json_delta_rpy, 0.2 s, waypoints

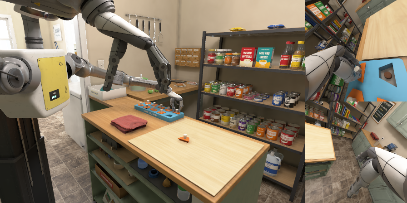R 532 -415 436, 0 0 -100, 100 0 0, 104, tips 9 -10 133, 25 112 135, 7 113 135, -11 113 131. L 741 506 59, 7 0 -100, -97 23 -7, 10, tips 16 -35 134, 26 -64 136, 7 -59 136, -11 -46 61. Base. Camera 578 -809 515, -2 96 -28, 100 2 0

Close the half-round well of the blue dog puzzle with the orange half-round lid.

{"right": {"position": {"x": 0.1, "y": -0.1, "z": 0.0}, "rotation": {"roll": 0.0, "pitch": -0.1, "yaw": 0.0}}, "left": {"position": {"x": 0.3, "y": 0.1, "z": 7.2}, "rotation": {"roll": -0.3, "pitch": 0.5, "yaw": -0.4}, "grip": 0.21, "thumb": {"thumb_x": -1.1, "thumb_y": 6.4, "thumb_z": 0.0}, "index": {"index_x": 0.1, "index_y": -6.6, "index_z": 0.1}, "middle": {"middle_x": 0.0, "middle_y": -9.1, "middle_z": 0.1}, "ring": {"ring_x": 0.0, "ring_y": 1.0, "ring_z": 3.0}}, "base": {"forward": -0.6, "left": 0.5, "turn_left": 0.0}}
